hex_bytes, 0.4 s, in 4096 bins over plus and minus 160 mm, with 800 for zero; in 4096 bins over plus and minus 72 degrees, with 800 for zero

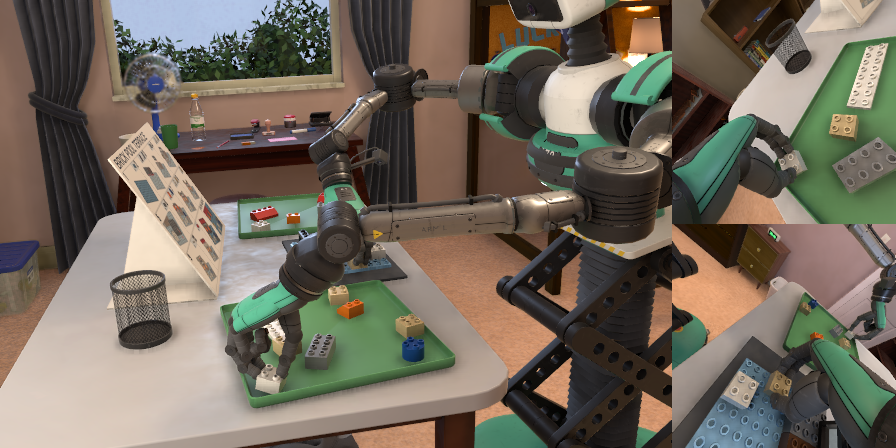R 23 424 1128, 2 100 -3, 29 -3 -96, 25, tips 15 27 124, 23 67 125, 6 67 125, -10 43 56, -22 42 51. L -106 422 723, 0 100 0, 98 0 -21, 18, tips 14 -29 124, 24 -61 125, 7 -62 124, -10 -42 56, -22 -42 51. Base. Camera 459, -1 30 95, 100 4 0

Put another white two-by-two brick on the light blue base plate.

802800821800800800E447F77DD81B806810808800800800800800800800800800800800800800800800F838067F47F48008008008008008008067F27F2800800800800800800
